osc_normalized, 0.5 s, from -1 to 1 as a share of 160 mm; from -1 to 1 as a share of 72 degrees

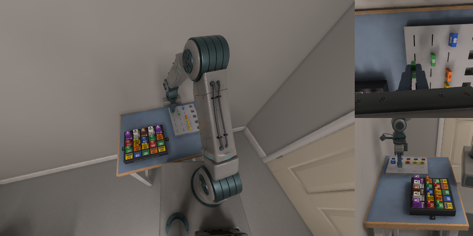R 521 156 75, 1 0 -100, 23 -97 0, 8. Camera -3 147 709, 59 -3 -81, -5 -100 0

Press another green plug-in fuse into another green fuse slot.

[-0.507, 0.194, 0.179, 0.003, 0.002, 0.461, 1.00]
